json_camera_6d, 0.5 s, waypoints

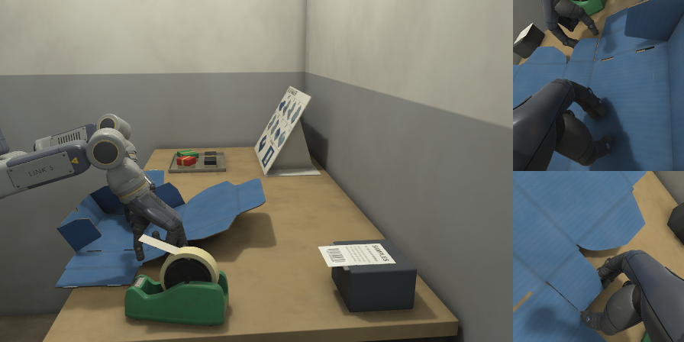R -201 168 884, -19 96 21, 95 12 28, 40, tips 15 19 125, 23 75 126, 6 75 125, -10 40 66, -21 39 59. L -301 120 1082, 1 96 26, -61 -20 77, 32, tips 16 -24 123, 24 -69 125, 6 -73 124, -10 -41 64, -21 -39 58. Base. Camera 422, -1 -96 -27
{"right": {"position": [-0.201, 0.168, 0.884], "rotation": [-0.245, -0.256, 0.935, 0.952, 0.121, 0.282], "gripper": 0.040, "thumb": [0.015, 0.019, 0.125], "index": [0.023, 0.075, 0.126], "middle": [0.006, 0.075, 0.125], "ring": [-0.010, 0.040, 0.066], "little": [-0.021, 0.039, 0.059]}, "left": {"position": [-0.301, 0.120, 1.082], "rotation": [-0.796, 0.170, -0.581, -0.605, -0.201, 0.770], "gripper": 0.032, "thumb": [0.016, -0.024, 0.123], "index": [0.024, -0.069, 0.125], "middle": [0.006, -0.073, 0.124], "ring": [-0.010, -0.041, 0.064], "little": [-0.021, -0.039, 0.058]}, "base": [0.000, 0.000, 0.000]}

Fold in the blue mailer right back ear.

{"right": {"position": [-0.234, 0.142, 0.882], "rotation": [-0.342, -0.252, 0.905, 0.939, -0.048, 0.341], "gripper": 0.040, "thumb": [0.016, 0.019, 0.125], "index": [0.024, 0.073, 0.125], "middle": [0.006, 0.075, 0.126], "ring": [-0.010, 0.041, 0.065], "little": [-0.021, 0.039, 0.060]}, "left": {"position": [-0.303, 0.137, 1.089], "rotation": [-0.796, 0.166, -0.582, -0.606, -0.214, 0.766], "gripper": 0.038, "thumb": [0.016, -0.021, 0.124], "index": [0.023, -0.073, 0.126], "middle": [0.006, -0.074, 0.125], "ring": [-0.010, -0.041, 0.064], "little": [-0.021, -0.039, 0.058]}, "base": [0.000, 0.000, 0.000]}
